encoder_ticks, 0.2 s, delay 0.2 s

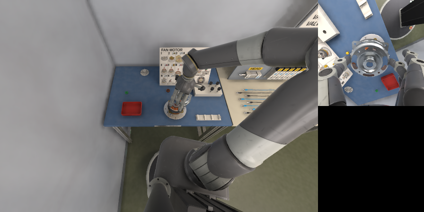R joints 43 32 69 128 -56 56 -122, 450 117 213, 0 0 -100, -95 33 0, 107, tips 0 -70 176, 30 95 176, 0 60 178, -30 95 176. Torso joints 873. Base. Camera 3 170 873, 46 10 -88, 21 -98 0
2535,2408,2835,3502,1408,2683,657,107,0,-70,176,30,95,176,0,60,178,-30,95,176,873,0,0,2048

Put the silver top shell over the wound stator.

2517,2443,2846,3490,1366,2707,495,92,0,-44,177,30,95,176,0,24,173,-30,96,176,873,0,0,2048
